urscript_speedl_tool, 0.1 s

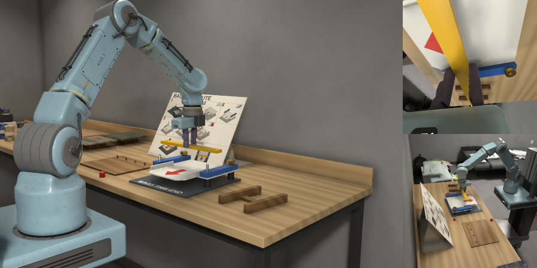R -28 246 1348, 1 100 0, 66 -1 75, 25. Base. Camera 379, 0 16 99, 100 -1 0

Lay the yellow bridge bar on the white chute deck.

speedl(in_tool([0.040, -0.037, 0.051, 0.01, 0.02, -0.06]), a=5)
rq_move(255)
set_base([0.000, 0.000, 0.00])
